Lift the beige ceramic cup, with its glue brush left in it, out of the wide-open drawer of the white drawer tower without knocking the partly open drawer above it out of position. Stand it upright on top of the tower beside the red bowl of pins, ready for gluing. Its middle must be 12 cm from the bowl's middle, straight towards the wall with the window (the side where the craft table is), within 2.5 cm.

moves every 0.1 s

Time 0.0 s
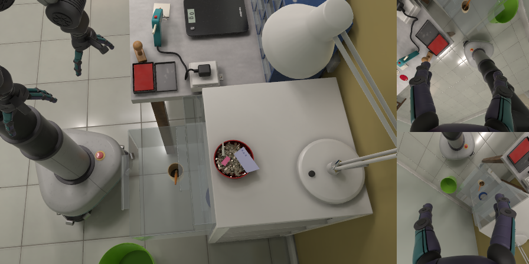C569 R421652317500600500563500577083t500450596i508549597m492549597e372590299 L442669361500600500437500423083t500550596i508451597m492451597e410580367

hold
L504503495t500496500i500504500m500504500
L510508488499500499500t500495500i500505500m500505500
L516513480498500497500t500495500i500505500m500505500
L522518473497501493500t500496500i500504500m500504500
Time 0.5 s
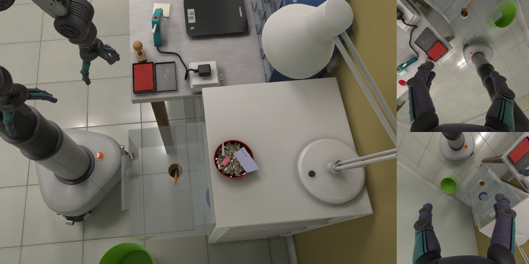C569 R421652317500600500563500577083t500450596i508549597m492549597e372590299 L447673355503600498437501423077t500545596i508456597m492456597e415583364

L525522469495501489500t500490502i500508502m500508502
L526526468493501487500t500501500i500501500m500501500
L525529469492501486500t500498500i500502500m500502500
L524533470492501485500t500488501i500510501m500510501
L522537473492501485500t500501499i500498499m500498499
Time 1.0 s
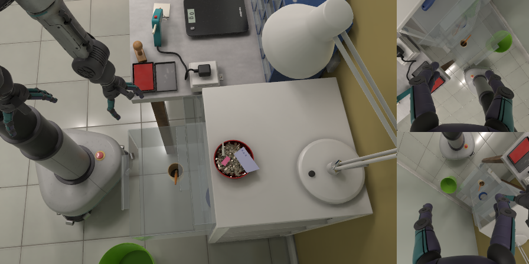C569 R421652317500600500563500577083t500450596i508549597m492549597e373590299 L461689338528595486436507423060t500535598i508464598m492464598e429595356

L520540476492501485500i500496499m500496499
L517543480492501485500
L513546483492501485500
L510546488493501487500
L507544492495501490500
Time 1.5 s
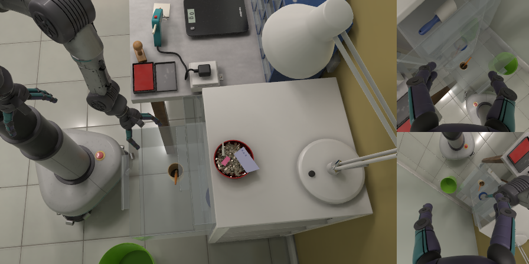C569 R421652317500600500563500577083t500450596i508549597m492549597e372590299 L469713329550583474437513423073t500542596i508459597m492459597e443620353

L503538495497501494500
L501531498
L500520500499500499500e499521496
L500509500
hold
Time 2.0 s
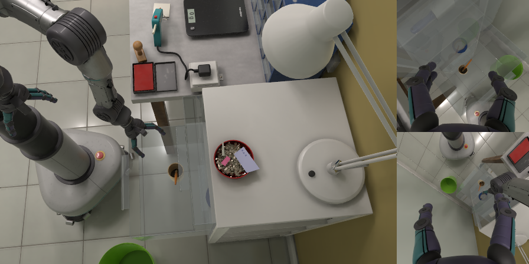C569 R421652317500600500563500577083t500450596i508549597m492549597e373590299 L470724328553580472437514423073t500542596i508458597m492458597e445635351

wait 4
R499502500e500503500 L499502500e501502501
R499507500e500508500 L500507500e501507501
R500513500e500513500 L500513500e500513500
R500517500e500518500 L500517500e500517500
R500522500e500521500 L500521500e500521500
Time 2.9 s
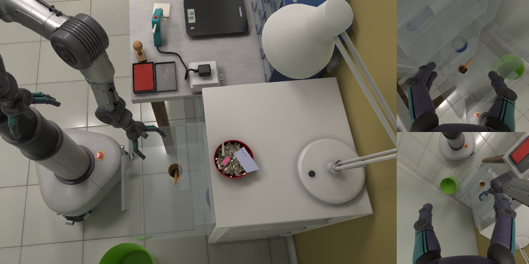C569 R421657317500600500563500577083t500450596i508549597m492549597e373595299 L470729328553580472437514423073t500542596i508458597m492458597e445641351

R500526500e501523500 L500525500e500526500
R500526500e502523500 L499527500e500527500
R500523500e501522500 L499524501e500524500
R499521500e500521500 L500520500e500520500
R499520500e500521500 L500520500e500520500
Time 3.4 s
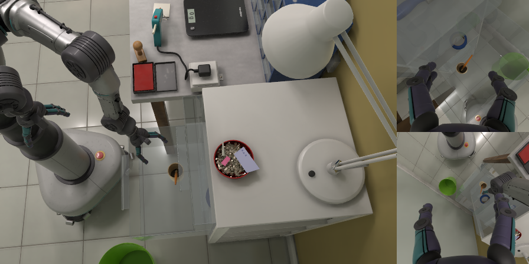C569 R421671317500600500563500577083t500450596i508549597m492549597e373607299 L470743328553580472437514423073t500542596i508458597m492458597e445654351

R500521500e500521500 L500521500e500521500
R500520500e500521500 L500520500e500520500
R500520501e500521500 L500520500e500520500
R499519501e499520500 L500520500e500520500
R499520500e500520500 L500520500e500521500
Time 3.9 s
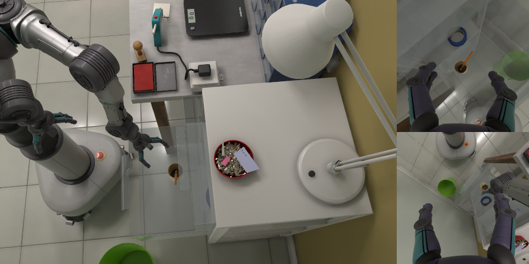C569 R421682318500600500563500577083t500450596i508549597m492549597e373618299 L470754328553580472437514423073t500542596i508458597m492458597e445665351

R500520500e500520500 L500519500e500519500
R500520500e500521500 L499520500e500520500
R500520500e500521500 L499521500e500521500
R500520500e500521500 L500520500e500520500
R500521500e500521500 L500520500e500520500
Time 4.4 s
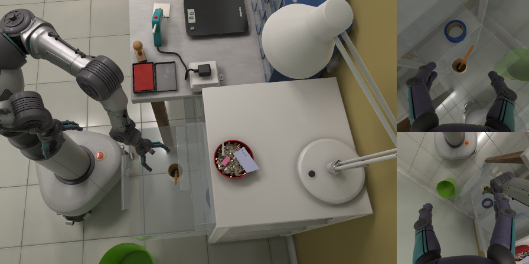C569 R421693317500600500563500577083t500450596i508549597m492549597e373630299 L470765328553580472437514423073t500542596i508458597m492458597e445676351

R499521500e500521500 L500521500e500521500
R499521500e500521500 L500521500e500521500
R500520500e500521500 L500520500e500520500
R500519500e500521500 L500519500e500519500
R500517500e499520500 L500517500e500517500
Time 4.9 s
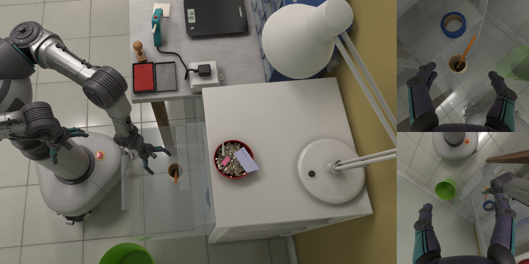C569 R421704317500600500563500577083t500450596i508549597m492549597e373641299 L470776328553580472437514423073t500542596i508458597m492458597e445687351

R500513500e498517500 L499513501e500513501
R500508501e499511500 L499508501
hold
hold
L507507500
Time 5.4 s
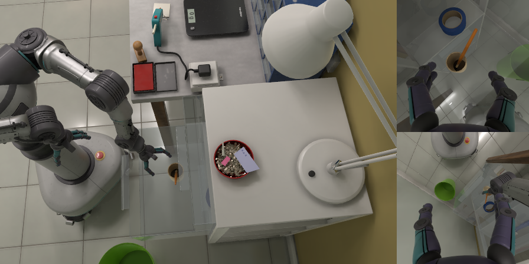C569 R421708318500600500563500577083t500450596i508549597m492549597e372646299 L470780328553580472437514423073t500542596i508458597m492458597e445691351

L514515501
L521523502
L524528502
L521533502
L514536501
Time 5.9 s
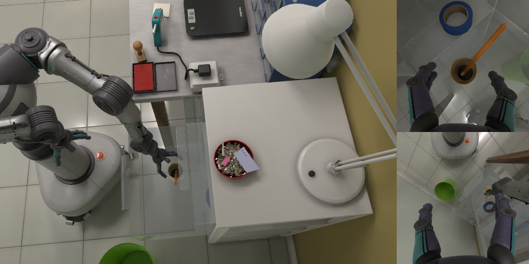C569 R421708318500600500563500577083t500450596i508549597m492549597e373646299 L480792329553580472437514423073t500542596i508458597m492458597e445706354

L507534501
L502529500
L500521500
L499514500
L499507500
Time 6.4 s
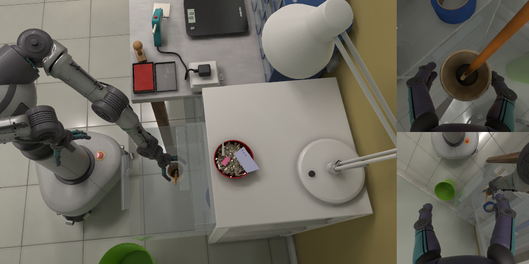C569 R421708318500600500563500577083t500450596i508549597m492549597e373646299 L482806329553580472437514423073t500542596i508458597m492458597e438723357

L500502500
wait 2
Lt500498500i500501500m500501500
Lt500494500i500505500m500505500
Lt500495500
Li500505500m500505500
Lt500498500i500505500m500505500
Lt500503500i500505500m500505500
Li500505500m500505500
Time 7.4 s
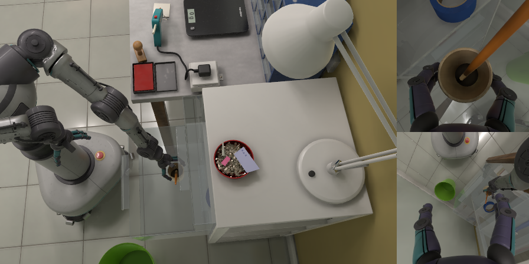C569 R421708318500600500563500577083t500450596i508549597m492549597e373646299 L482807329553580472437514423061t500538596i508465597m492465597e437724357

Li500505500m500505500
Li500505500m500505500
Li500505500m500505500
Li500500499m500505500
Li500499500m500505500
Lm500505500
Lt500490500i500505500m500503499
Lt500481500i500512499m500509499
